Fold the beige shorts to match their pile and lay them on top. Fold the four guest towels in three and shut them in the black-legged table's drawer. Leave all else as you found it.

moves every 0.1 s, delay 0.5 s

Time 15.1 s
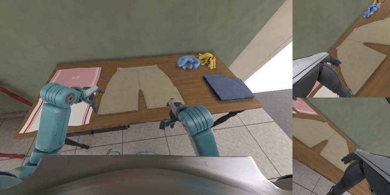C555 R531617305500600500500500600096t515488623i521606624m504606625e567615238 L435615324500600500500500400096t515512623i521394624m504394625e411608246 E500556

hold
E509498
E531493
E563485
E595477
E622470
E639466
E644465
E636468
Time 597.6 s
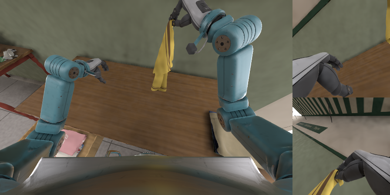C555 R524535363458557571470418549000t517538626i521552626m502549624e585586291 L444594353519595524504524403064t515493624i521414625m504414625e409599268 E500555

R493500490497483497500 L494502494498502488500
R493500490497483497500 L494502494498502488500
R493500491497484496500 L494502494499501488500
R492500490497484496500 L494503494498501488500
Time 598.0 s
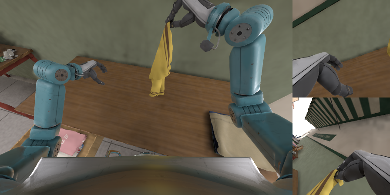C555 R521536359445563555455422544000t518538626i521552626m502548624e592580292 L442594350536591521505521402064t515493625i521414625m504414625e407601262 E500555

R492500490498483496500 L494503494498502489500
R492500490498483496500 L494503494499502489500
R491500491498483495500 L494502494499501488500
R491500490498483495500 L495502494498501488500
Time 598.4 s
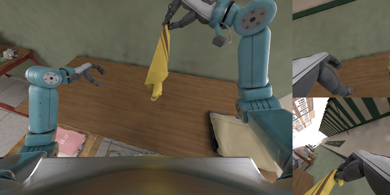C555 R518536354437567539442426534000t518538626i521552626m502548624e594576294 L440595347552584519507518402064t515493625i521414625m504414625e407603257 E500555

R491500490499483496500 L495503494498502488500
R492500490499483496500 L495503494498502488500
R492500490499483495500 L494503494499501488500
R491500490500484495500 L494503494499501488500
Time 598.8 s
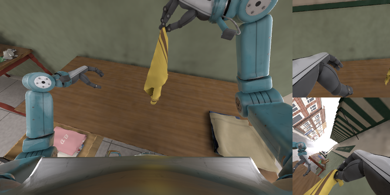C555 R514536349434572521431431521000t518538626i521552626m502548624e591571298 L438596345565574516507515401064t515493625i521414625m504414625e407605253 E500555

R490500490500484495500 L495503494498502488500
R491500490500484495500 L495503494498502488500
R491500490500483495500 L495503494499502489500
R491500490501483495500 L495503494499501489500
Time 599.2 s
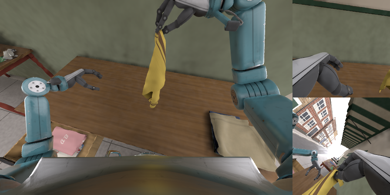C555 R511536344436577503423436503000t518538626i521551626m502547623e586566303 L436596342578562513507512401064t515493625i521414625m504414625e408606250 E500555

R490500490501483495500 L495503494498501488500
R490500490502484496500e485482507 L495504494498502488500
R490501489502484496500e489480506 L495504494498502488500
R491501489502484495500e489478506 L495503494499502488500
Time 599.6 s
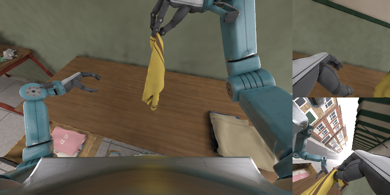C555 R507537339442581489421441484000t518538626i521551626m502547623e579560307 L434597339587548510506508401064t515493625i521414625m504414625e410607247 E500555

R491500489502483495500t502543477e486478505 L495503494499501488500
R490500490502483496500e485478504 L496503494498501488500
R490500489503484496500e484479503 L496503494498502489500
R491500489503484496500e483479502 L496503494498502489500
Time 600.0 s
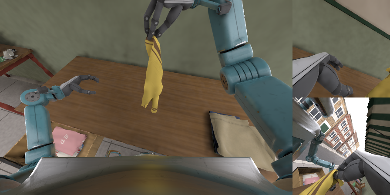C555 R503537334451585478423447464000t519538626i521551626m503547623e572553310 L433598337595532507505505400064t515493625i521414625m504414625e412608246 E500555

R490500489503483496500t502543477e481478500 L495503494499502488500
R490500490503484497500e480480500 L496504494499501489500
R494499493502490498500m502493496e488488499 L497502496499501493500
hold
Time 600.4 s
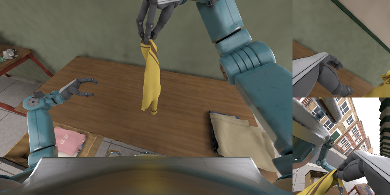C555 R500537329463588471432453444000t519538626i521551626m503546623e566544312 L431598334599515504504502400064t515493625i521414625m504414625e414609245 E500555

hold
hold
Rm501492496
hold
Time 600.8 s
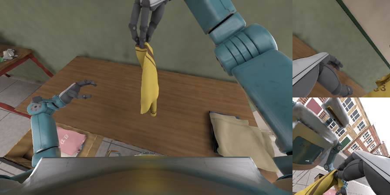C555 R497537325473591468443458429000t519539626i521551626m503545622e559536312 L430599331600501502502500400064t515493625i521414625m504414625e417610244 E500555

hold
Rt502543477i496471484
hold
hold
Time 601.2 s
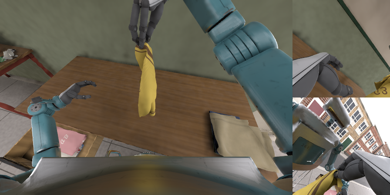C555 R497537325474591468443458429000t519539626i521551626m504545623e559536312 L429599331600500502502500400064t515493625i521414625m504414625e416610244 E500555

hold
hold
Rt501542477
hold
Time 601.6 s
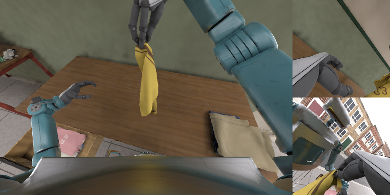C555 R497537325474591468443458429000t519539626i522551626m503544622e559536312 L429599331600500502502500400064t515493625i521414625m504414625e416610244 E500555

hold
hold
hold
hold
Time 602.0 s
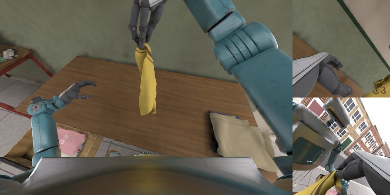C555 R497537325474591468443458429000t519540626i522552626m503543622e559536312 L429599331600500502502500400064t515493625i521414625m504414625e416610244 E500555

hold
hold
hold
hold
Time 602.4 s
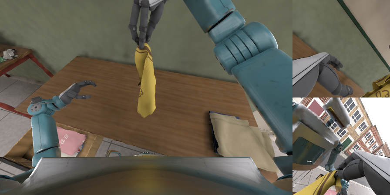C555 R497537325474591468443458429000t519540626i522552626m503543622e559536312 L429599331600500502502500400064t515493625i521414625m504414625e416610244 E500555

hold
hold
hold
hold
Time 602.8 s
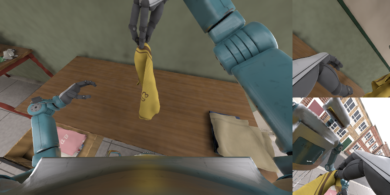C555 R497537325474591468443458429000t519540626i522552626m503543622e559536312 L429599331600500502502500400064t515493625i521414625m504414625e416610244 E500555

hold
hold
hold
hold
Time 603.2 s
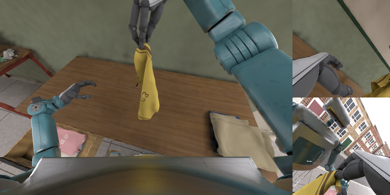C555 R497537325474591468443458429000t519540626i522552626m503543622e559536312 L429599331600500502502500400064t515493625i521414625m504414625e416610244 E500555

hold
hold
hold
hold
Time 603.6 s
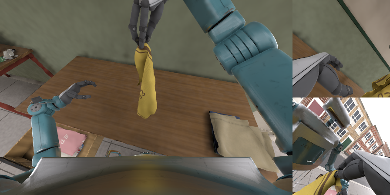C555 R497537325474591468443458429000t519540626i522552626m503543622e559536312 L429599331600500502502500400064t515493625i521414625m504414625e416610244 E500555

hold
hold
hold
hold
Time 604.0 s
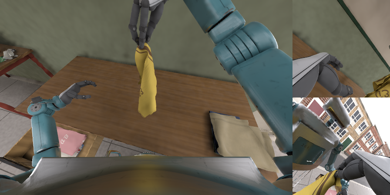C555 R497537325474591468443458429000t519540626i522552626m503543622e559536312 L429599331600500502502500400064t515493625i521414625m504414625e416610244 E500555

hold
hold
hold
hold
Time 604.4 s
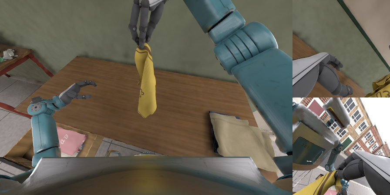C555 R497537325474591468443458429000t519540626i522552626m503543622e559536312 L429599331600500502502500400064t515493625i521414625m504414625e416610244 E500555

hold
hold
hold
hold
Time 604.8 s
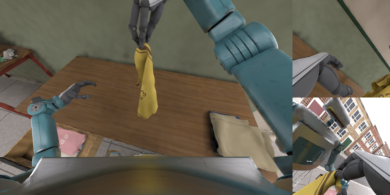C555 R497537325474591468443458429000t519540626i522552626m503543622e559536312 L429599331600500502502500400064t515493625i521414625m504414625e416610244 E500555

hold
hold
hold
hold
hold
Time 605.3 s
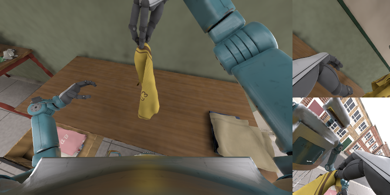C555 R497537325474591468443458429000t519540626i522552626m503543622e559536312 L429599331600500502502500400064t515493625i521414625m504414625e416610244 E500555

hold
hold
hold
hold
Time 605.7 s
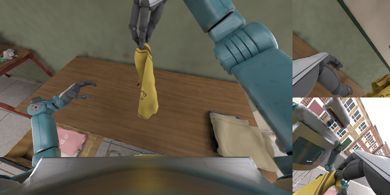C555 R497537325474591468443458429000t519540626i522552626m503543622e559536312 L429599331600500502502500400064t515493625i521414625m504414625e416610244 E500555

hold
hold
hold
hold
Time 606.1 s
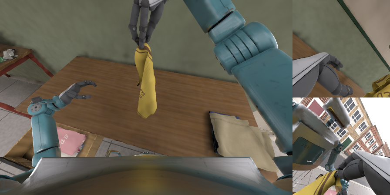C555 R497537325474591468443458429000t519540626i522552626m503543622e559536312 L429599331600500502502500400064t515493625i521414625m504414625e416610244 E500555

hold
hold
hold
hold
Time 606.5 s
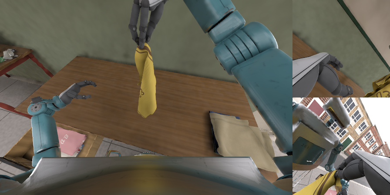C555 R497537325474591468443458429000t519540626i522552626m503543622e559536312 L429599331600500502502500400064t515493625i521414625m504414625e416610244 E500555

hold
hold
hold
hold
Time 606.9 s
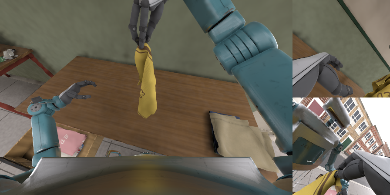C555 R497537325474591468443458429000t519540626i522552626m503543622e559536312 L429599331600500502502500400064t515493625i521414625m504414625e416610244 E500555

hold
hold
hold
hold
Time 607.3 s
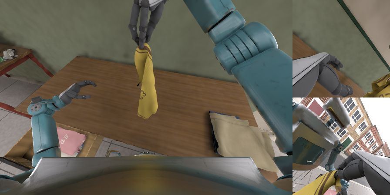C555 R497537325474591468443458429000t519540626i522552626m503543622e559536312 L429599331600500502502500400064t515493625i521414625m504414625e416610244 E500555

Le491497495
Le476492487
Le466487483
L500500500e463483484
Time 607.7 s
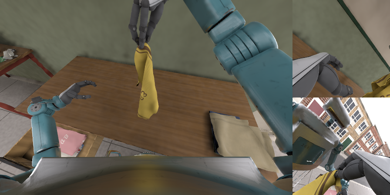C555 R497537325474591468443458429000t519540626i522552626m503543622e559536312 L429599331600500502502500400064t515493625i521414625m504414625e416610244 E500555

R500500500 Le464480487
Le466478490
Le469477493
Lt501498500i500504501m500502501e472477496
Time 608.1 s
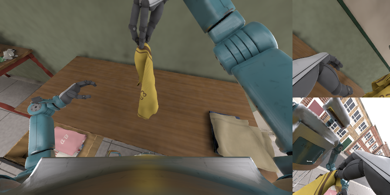C555 R497537325474591468443458429000t519540626i522552626m503543622e559536312 L429599332600500502502500400064t515493625i521414625m504414625e408607240 E500555

R500500501500501500500 L502500500500499500500t501492500i500509501m500508501
R500500502e504497499 L504499500500498500500t500488500i500513500m500512500
R501500503500502500500e505495500 L508496499500497500500t500489500i500510500m500512500
R501500504500504500500e507496500 L512494499500495500500t500497500m500506500
